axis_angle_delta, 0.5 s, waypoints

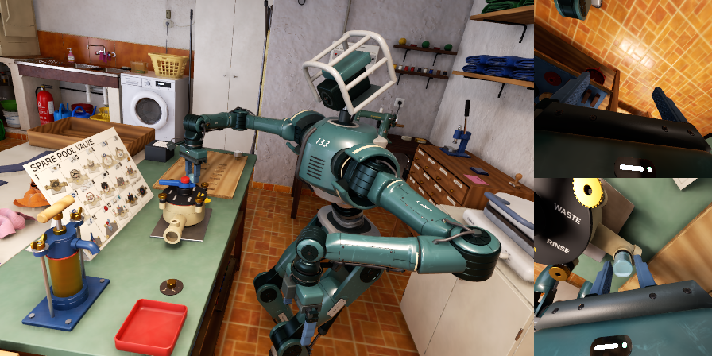R 481 -228 938, 0 0 -100, 53 -85 0, 38. L 281 403 853, 0 0 -100, 0 100 0, 110. Base. Camera 571 916 1437, -29 -88 -38, -96 27 12

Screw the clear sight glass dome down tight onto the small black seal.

right position: 0.0 0.0 0.0; rotation: 0.01 0.00 1.00 66.5
left position: 0.0 0.0 0.0
base: 0.0 0.0 0.0
